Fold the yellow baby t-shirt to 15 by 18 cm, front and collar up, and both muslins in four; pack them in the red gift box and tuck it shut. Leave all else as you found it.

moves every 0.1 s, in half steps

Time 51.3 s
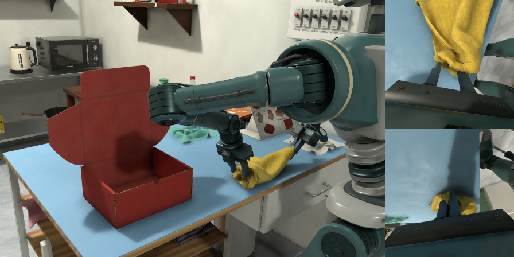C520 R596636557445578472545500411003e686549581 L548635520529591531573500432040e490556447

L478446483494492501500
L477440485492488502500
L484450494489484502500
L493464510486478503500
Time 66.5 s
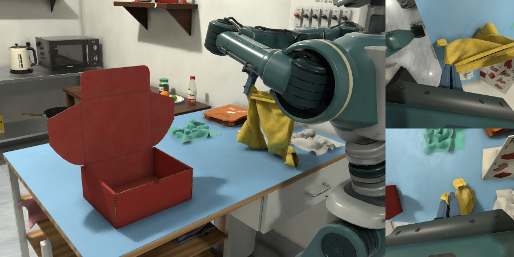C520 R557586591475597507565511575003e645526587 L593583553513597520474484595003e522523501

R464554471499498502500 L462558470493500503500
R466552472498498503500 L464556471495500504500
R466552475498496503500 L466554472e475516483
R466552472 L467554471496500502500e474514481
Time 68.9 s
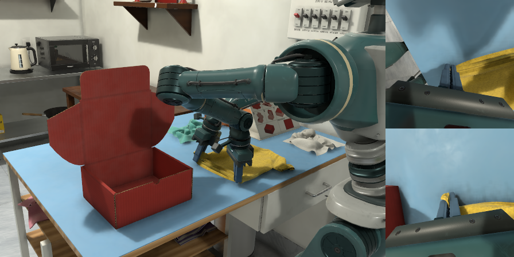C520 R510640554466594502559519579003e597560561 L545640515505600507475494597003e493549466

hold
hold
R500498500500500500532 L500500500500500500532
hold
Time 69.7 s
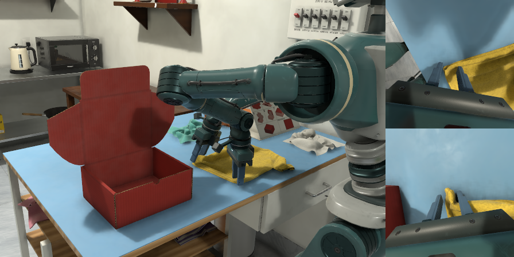C520 R510640554466594502559519579035e597560561 L545640515504600507475494597035e494549466

hold
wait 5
R493480503 L494480494500504500500
R488456504 L490456486500508500500
R485436504 L487438484500512500500
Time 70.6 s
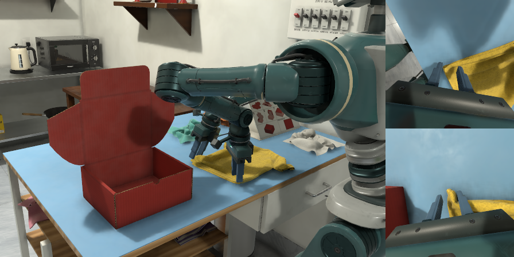C520 R509635554466594502559520579035e597558561 L544635514505600507478494597035e492546464

R484430509 L485430483500516500500
R491442511498502499500e497480505 L489438488500524500500e491452475
R499458512499506497500e498474506 L492452494499532502500
R507466514499508497500 L494462498498536503500
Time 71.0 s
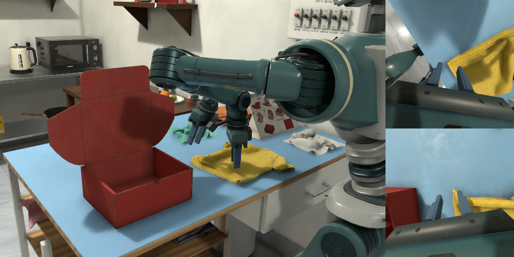C520 R507622556467594502561519577035e597551563 L541622511505600506496494600035e490537458

R512468518498506496500 L496464499498536503500
R518472519498506496500 L494466501499536502500
R523474523498508496500 L494470501499536502500
R528476523498508496500 L494474501498536503500
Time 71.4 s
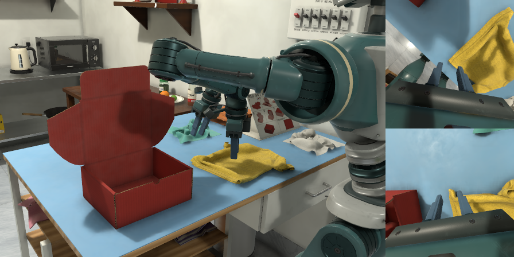C520 R511616560470595503565519573035e600546567 L540615511505600504524494597035e490532456

R530478527499508494500 L493474503498536503500e503478502
R533480529499508494500 L495476504499536502500e501478498
R536482529499506497500 L493478503499538502500
R536482529499506497500 L492480504498538503500
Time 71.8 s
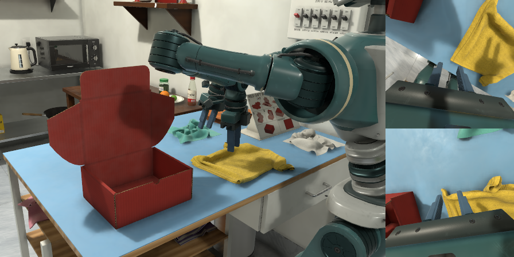C520 R518611566473596504570517569035e606542572 L539609512504600502551496586035e491528456

R537486532499508494500 L493480507499536504500
R537486532499508494500 L494482506499536502500
R535486530498508496500 L492482504499536502500
R533488529498508496500 L494482506499536502500
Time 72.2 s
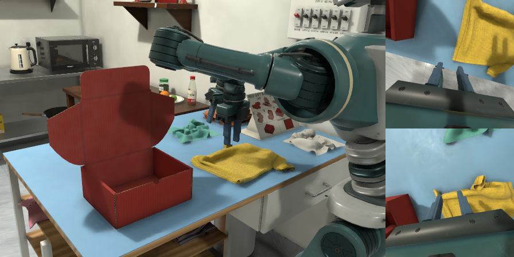C520 R525608572476597504574516565035e612540577 L537605513503600501570497571035e491526456

R532490528499506494500 L494482506498536503500
R530490527499506494500 L494482506498536503500e506482506
R527492525498508496500 L496482507501536503500e505484503
R523492523499508497500 L496480507501536503500
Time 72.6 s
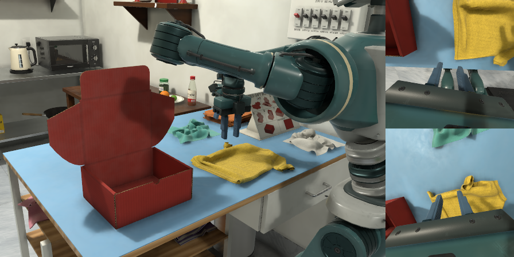C520 R533606579479598504579514560035e617538580 L536601514500600500589499546035e492523457

R522492524499508497500 L496480507500536500500
R521494523498508496500 L496482509500536500500
R521494523499508494500 L498482511500536500500
R519492522501508496500 L499482512500536500500
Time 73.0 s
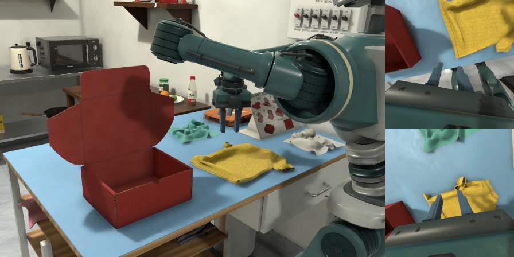C520 R538604584483598505582512555035e621537582 L535597516501600500598499519035e492522457

R519492522499508497500 L499482512499538502500
R519494522498508496500 L501484513499538502500
R519494522498508496500 L503484514500536500500
R517494521499508497500 L503484514500536500500e507490512
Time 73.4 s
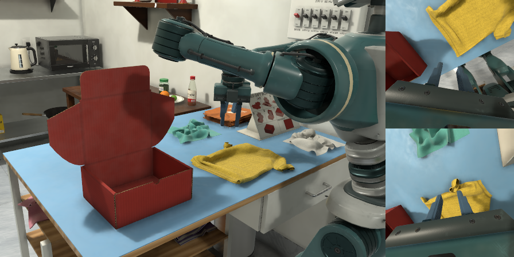C520 R541603589485599505586511551035e623536583 L535593519500600500600500493035e493521459

R516494523499508497500 L503484517500536500500
R516496523499508494500 L503484517500536500500
R516496523499508494500 L503486517500536500500
R516498520499508497500 L503488517500536500500
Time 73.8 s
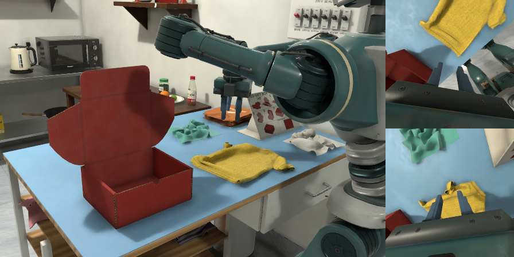C520 R545601593488599505589508545035e625536583 L536590522500600500594500466035e494520461

R514498522499508497500 L505488518498536499500
R514498522498506496500 L507486519500536500500
R513498520498506496500 L505488518500536500500
R511500517499506497500 L504492515500528500500
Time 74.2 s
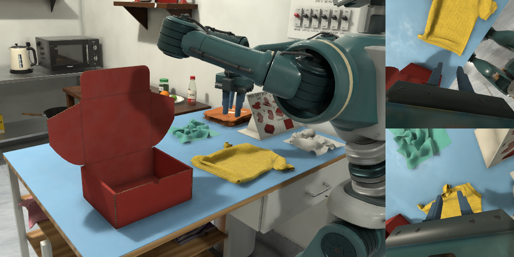C520 R549601599491600504592506539035e626536584 L537586527501600500579499438035e495520465

R507500512501504498500 L504494512500520500500e507492512
hold
R502500501500502500500
L500500500500500500500
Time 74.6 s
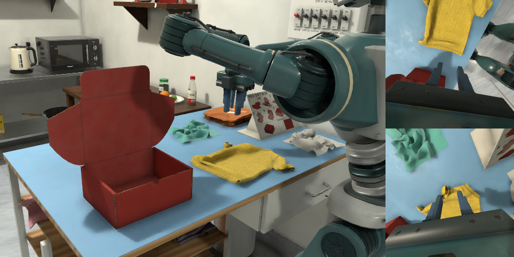C520 R550601600492600505593505537035e626535584 L538586528501600500573499431035e496519466

hold
R500502500500500500510 L500500500500500500505
R497506498500502500500 L499502502500492500500
R494512494500504500500 L497506505500482500500
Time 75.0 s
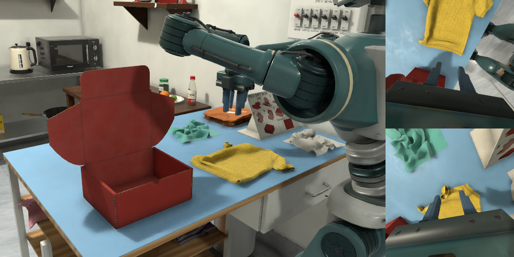C520 R550601600492600505593506536045e626536584 L538586528501600500574499433040e496519466

R493518493500506500500 L494512508502474501500
R491524492499508502500 L493514510502466501500
R491524492499510502500 L493514510500462500500
R491524492501510503500 L492516512500462500500
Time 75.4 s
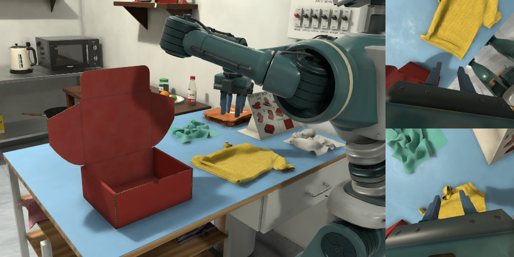C520 R548605599492600505595506532045e625538583 L537588530500600500586500450040e496520468

R491526492501508503500 L492516512500464500500
R492526490500508500500 L493514510500464500500
R492524490500510500500 L491514511500462500500e502498504
R491522492501510503500 L491514511500462500500
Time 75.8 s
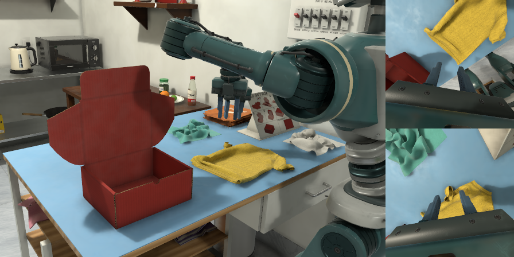C520 R546612596491599506597507524045e623541582 L534592533500600500598500480040e497521469

R493522493501508503500 L492512512502464501500
R493522493499508502500 L492514512503464499500
R493522493499510502500 L491514511501462498500
R494522494501510503500 L491512511500462500500
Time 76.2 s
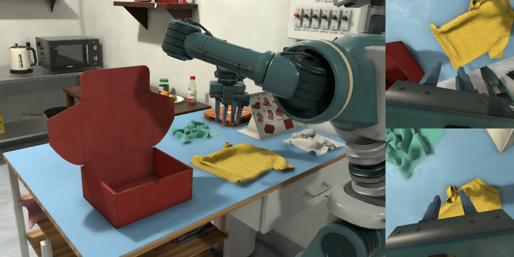C520 R544616595490599506598509518045e621543582 L533595535500600500600500505040e497523471

R494522494501510503500e492506497 L492512512500464500500
R494522494500508500500e491504496 L492514512500464500500e505498511
R496520495500508500500 L491514513500462500500
R496520495499510502500 L491512513502462501500
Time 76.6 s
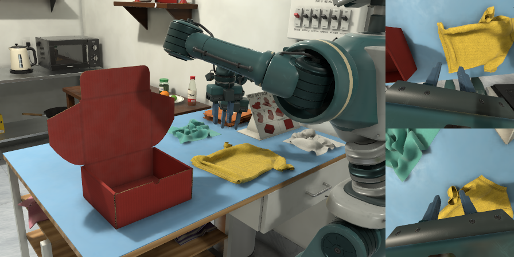C520 R543621594490599507599510511045e620545581 L531598538500600500594500534040e498523473

R498520496501510503500 L491512511502464501500
R498520496501508503500 L491512511500464500500
R498520496499506502500 L491512513500462500500
R499520497500506500500 L491510513500462500500
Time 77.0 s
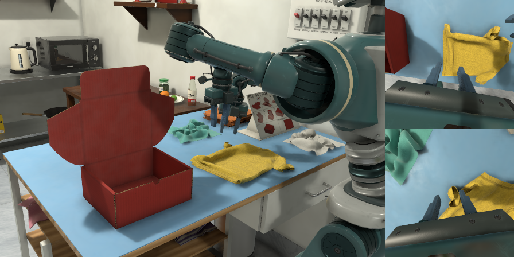C520 R543625593488599507599511504045e619548580 L529600540500600500580500559040e499524475

R499520497 L489510512500464500500
R497518498500504500500 L488512511501464498500e504500508
R497518498 L489512512503462499500
R499518497499504502500 L489510512502462501500
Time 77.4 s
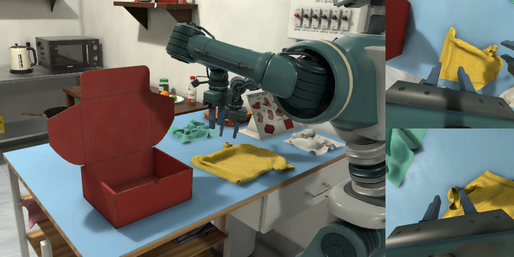C520 R542630592489599508599511501045e618550579 L526603544500600500557500582040e499525477

R499518497 L488512511500464500500
R499518497500504500500 L487512513500464500500
R499518497500504500500 L487510513500462500500
R499516497500504500500 L488508511500462500500
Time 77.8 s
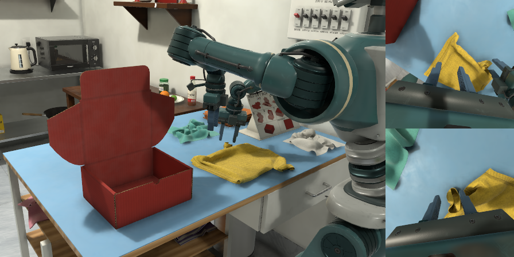C520 R542634592489599508599512497045e617552579 L524606546500600500531500595040e500527478

R499516497500504500500 L488510511500464500500
R499516497 L487510513502464501500
R501516498500504500500 L487510513502464501500e504500505
R500516500 L485510512501464498500e504502508
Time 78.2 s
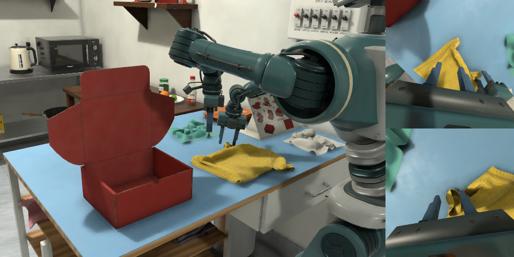C520 R542638591489599508599512495045e616554578 L521608549499600500503500600040e501528480

R498516499499504502500 L484508513501462498500e504504508
R499516497 L487510513500464500500e506504509
R501512498500502500500 L491508511500472500500
R502508501500502500500 L493504507500480500500
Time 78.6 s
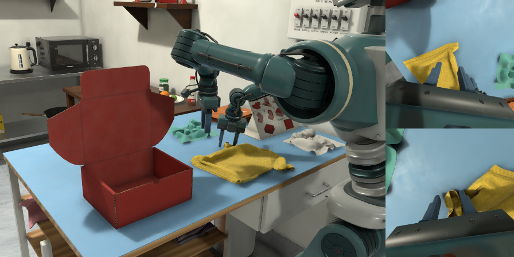C520 R542641591488599508599512493045e616556577 L518610551500600500479500598040e502529482

L495502504502488501500
hold
R500500500
hold
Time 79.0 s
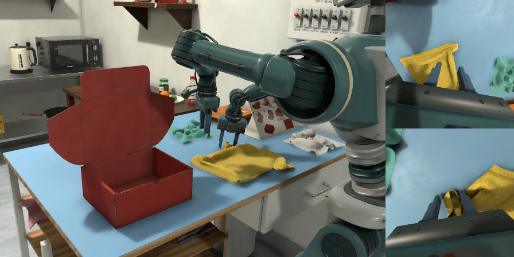C520 R542641591488599508599512492045e616557577 L517610552500600501471499596040e502529482

R500500500500500500460
R500500500500500500460
R500500500500500500460
hold
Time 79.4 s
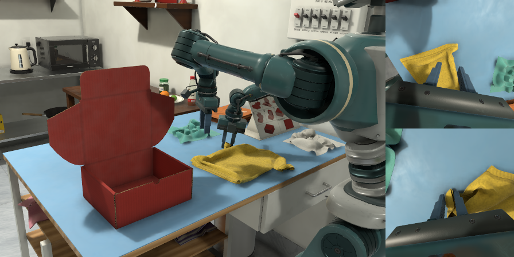C520 R542641591488599508599512492018e616556577 L517610552500600501471499596040e502529482

hold
hold
hold
hold
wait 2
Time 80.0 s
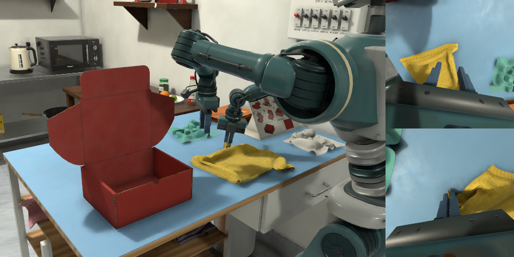C520 R542641591488599508599512492004e616556577 L517610552500600501471499596040e502529482

R498496506500506500500
R498490513501510503500
R497484519501516506500
R496482524502520508500
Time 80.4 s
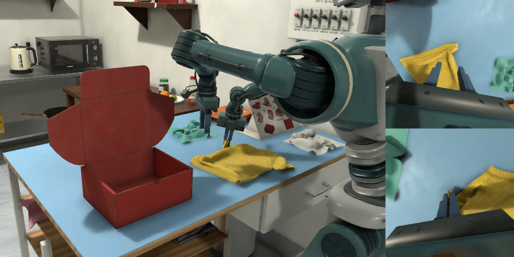C520 R541639594486599510597515482004e616556578 L517610552500600501471499596040e502529482

R495482526503520509500
R494486527503520509500
R496488528502522508500
R496490528502522508500
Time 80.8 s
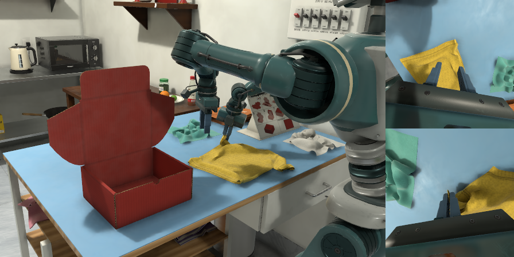C520 R540636599482597513593521469004e618554579 L517610552500600501471499596040e502529482

R495496530502520508500
R495500530502520508500
R494500527502520508500
R494500527502520511500
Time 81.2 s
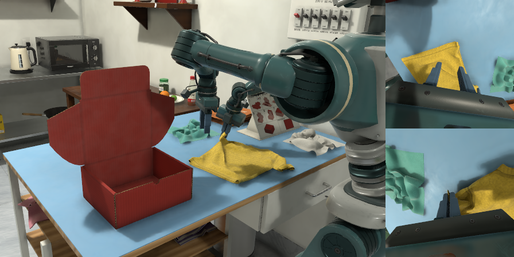C520 R539635606478596518585527456004e618555579 L517610552500600501472499596040e502529482

R496504528501518510500
R496506531501518510500
R495508530502520508500
R496510528502518508500
